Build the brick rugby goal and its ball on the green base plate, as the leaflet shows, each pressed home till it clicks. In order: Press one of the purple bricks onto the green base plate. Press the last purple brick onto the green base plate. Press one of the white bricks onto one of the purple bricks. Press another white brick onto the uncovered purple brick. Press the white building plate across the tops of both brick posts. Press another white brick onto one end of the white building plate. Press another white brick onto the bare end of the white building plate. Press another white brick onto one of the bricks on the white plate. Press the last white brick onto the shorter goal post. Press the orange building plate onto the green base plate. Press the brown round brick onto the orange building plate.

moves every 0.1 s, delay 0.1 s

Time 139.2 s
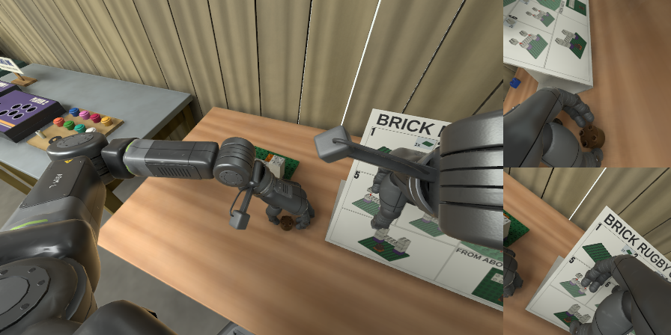C550 R542575294500600500548500588049t515515624i523579625m506579625r490541566l478539560e606525249 L511621311500600500401500512039t515480624i524426625m506425625r490460566l479461559e410573325

Lt500497500i500504500
Lt500496500i500505500m500505500
Lt500496500i500506500m500506500
Lm500506500
Lt500497500i500505500m500505500
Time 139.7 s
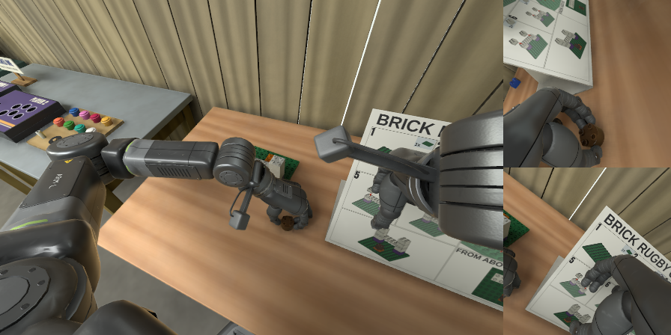C550 R542575294500600500548500588049t515515624i523579625m506579625r490541566l478539560e606525249 L511621311500600500401500512028t515475624i524432626m506432626r490460566l479461560e410573325

Lt500498499i500501499m500501499
Lt500492498i499503499m500503498r500500499l500500499
Lt501487497i499505499m500505498r500500497l500500497
L500497499t501487497i499506499m500506498l501500497
L500488499i499507498r500500497
